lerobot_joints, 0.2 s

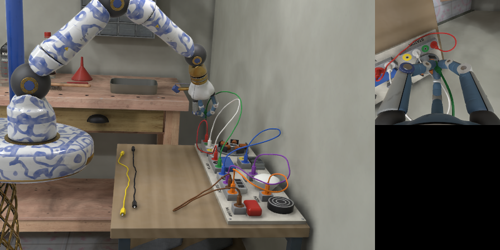R joints -20 38 12 89 20 35 -44, 549 362 152, 15 44 -88, 49 74 46, 6, tips 0 -12 144, 9 4 145, -11 5 145. Torso joints 529. Base. Camera 665 -1264 562, -10 96 -27, 99 13 6
{"j1.pos": -20.3, "j2.pos": 38.0, "j3.pos": 12.5, "j4.pos": 88.6, "j5.pos": 19.5, "j6.pos": 34.6, "j7.pos": -43.9, "grip.pos": 5, "thumb_x.pos": 0.0, "thumb_y.pos": -11.9, "thumb_z.pos": 143.9, "index_x.pos": 8.8, "index_y.pos": 4.5, "index_z.pos": 144.7, "middle_x.pos": -10.9, "middle_y.pos": 4.9, "middle_z.pos": 145.1, "t1.pos": 529.1, "forward.pos": 0.0, "left.pos": 0.0, "turn_left.pos": 0.0}

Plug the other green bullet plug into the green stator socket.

{"j1.pos": -15.7, "j2.pos": 43.9, "j3.pos": 18.4, "j4.pos": 91.0, "j5.pos": 21.0, "j6.pos": 23.2, "j7.pos": -54.3, "grip.pos": 5, "thumb_x.pos": 0.0, "thumb_y.pos": 4.6, "thumb_z.pos": 134.0, "index_x.pos": -13.9, "index_y.pos": -6.8, "index_z.pos": 128.7, "middle_x.pos": 13.1, "middle_y.pos": -8.2, "middle_z.pos": 128.1, "t1.pos": 529.2, "forward.pos": 0.0, "left.pos": -0.1, "turn_left.pos": 0.0}
